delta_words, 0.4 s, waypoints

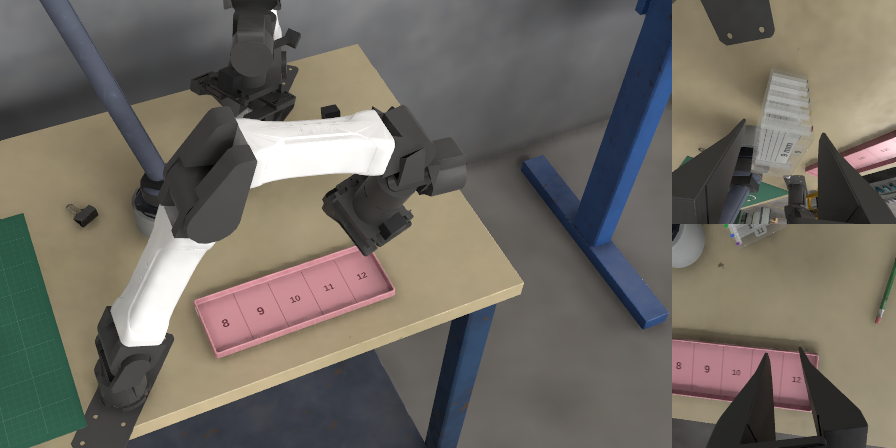R 24 1007 866, -24 92 32, 76 -2 65, 30. L -102 1023 1044, -19 95 -25, 80 0 -60, 75. Camera 1127, 2 77 63, 100 -2 0

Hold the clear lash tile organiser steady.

R tipaway 0 L right 0 tipaway 0 close 28
